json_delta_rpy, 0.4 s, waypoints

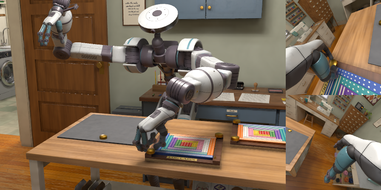R 632 -406 1258, 0 0 -100, 100 0 0, 119, tips 21 -14 152, 30 130 154, 6 130 155. L 996 362 896, 0 0 -100, -84 55 0, 15, tips 24 -33 134, 26 -80 136, 9 -56 79. Base. Camera 2042 884 1383, -86 -45 -23, -46 89 -1

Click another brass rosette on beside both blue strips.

{"right": {"position": {"x": -0.6, "y": 0.1, "z": 0.4}, "thumb": {"thumb_x": -0.1, "thumb_y": 0.0, "thumb_z": 0.0}}, "left": {"position": {"x": 0.5, "y": 0.0, "z": 0.4}, "rotation": {"roll": -0.1, "pitch": -0.1, "yaw": 0.1}, "grip": 0.11, "thumb": {"thumb_x": -0.7, "thumb_y": 0.0, "thumb_z": 0.2}, "index": {"index_x": -0.6, "index_y": 0.1, "index_z": 0.2}, "middle": {"middle_x": 0.0, "middle_y": 0.0, "middle_z": -0.1}}}
